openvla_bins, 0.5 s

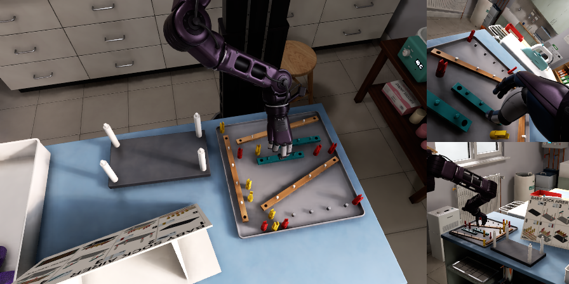R 193 17 862, 3 54 84, 16 83 -54, 32, tips 12 17 104, 20 62 106, 5 61 105, -8 34 55, -18 33 50. Base. Camera 809, -3 -53 -84

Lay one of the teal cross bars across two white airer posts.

133 134 136 128 128 128 103 128 128 128 128 128 128 128 128 128 128 128 128 128 128 128 128 128 128
